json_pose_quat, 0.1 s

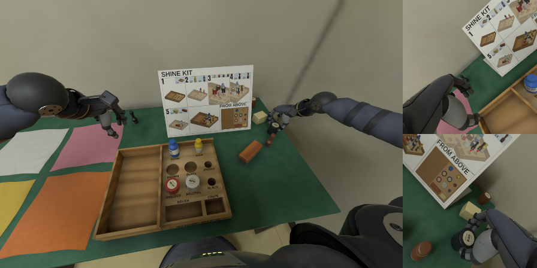R 527 -466 54, 0 0 -100, 98 18 0, 41, tips 15 17 124, 24 73 126, 6 73 125, -9 40 60, -21 40 54. L 500 180 202, 0 -1 -100, -99 17 0, 43, tips 15 -18 125, 24 -76 125, 6 -75 125, -10 -40 67, -21 -40 59. Base. Head -12 49. Camera 127 -17 541, 65 -14 -75, -21 -98 0
{"right": {"position": [0.527, -0.466, 0.054], "rotation": [0.001, -0.641, -0.767, 0.000], "gripper": 0.041, "thumb": [0.015, 0.017, 0.124], "index": [0.024, 0.073, 0.126], "middle": [0.006, 0.073, 0.125], "ring": [-0.009, 0.040, 0.060], "little": [-0.021, 0.040, 0.054]}, "left": {"position": [0.500, 0.180, 0.202], "rotation": [0.003, 0.644, -0.765, 0.001], "gripper": 0.043, "thumb": [0.015, -0.018, 0.125], "index": [0.024, -0.076, 0.125], "middle": [0.006, -0.075, 0.125], "ring": [-0.010, -0.040, 0.067], "little": [-0.021, -0.040, 0.059]}, "base": [0.000, 0.000, 0.000], "head": [-0.213, 0.849]}

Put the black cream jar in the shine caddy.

{"right": {"position": [0.527, -0.465, 0.059], "gripper": 0.026, "thumb": [0.016, 0.032, 0.122], "index": [0.023, 0.065, 0.124], "middle": [0.006, 0.066, 0.123], "ring": [-0.009, 0.040, 0.059], "little": [-0.021, 0.040, 0.053]}, "left": {"position": [0.500, 0.181, 0.202], "index": [0.024, -0.075, 0.126], "middle": [0.006, -0.075, 0.126], "little": [-0.021, -0.039, 0.059]}}
